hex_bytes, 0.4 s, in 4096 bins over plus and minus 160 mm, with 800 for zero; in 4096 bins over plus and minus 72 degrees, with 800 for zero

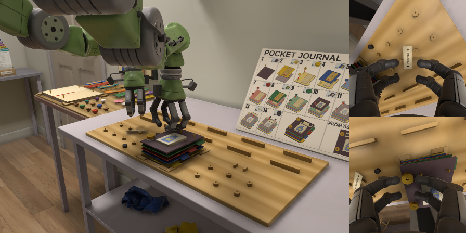R -25 316 800, -7 100 -5, 57 0 -82, 27, tips 19 -21 130, 18 22 131, -18 20 130, -18 -21 130. L -133 318 928, 4 98 -20, -3 20 98, 33, tips 19 25 131, 18 -25 131, -18 -24 131, -18 24 130. Base. Camera 1183, -1 33 94, 100 2 0

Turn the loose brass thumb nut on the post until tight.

84D8AE80078B7FF29FC96800800800800800800800800800800800800800800800800800800BC1800800800800800800800800800800800800800800800
